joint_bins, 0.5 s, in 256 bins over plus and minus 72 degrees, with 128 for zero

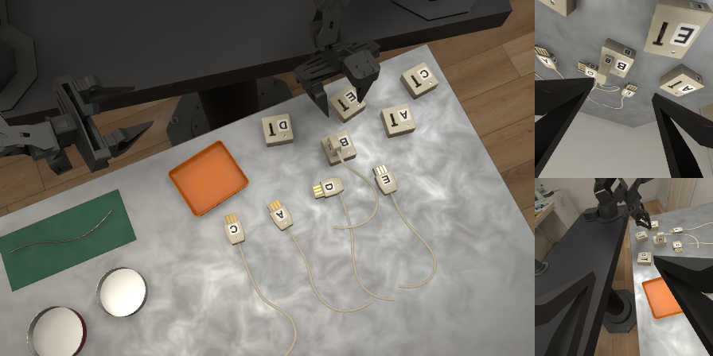R joints 26 1 111 67 73 74, 317 -147 257, -25 85 -46, 96 29 1, 66. L joints 62 5 122 -44 49 105, 327 200 106, 56 7 -83, -24 97 -8, 66. Camera 705 -3 1096, -27 4 -96, 22 98 -2

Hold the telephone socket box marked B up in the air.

128 128 128 128 128 128 255 131 141 128 109 124 137 255
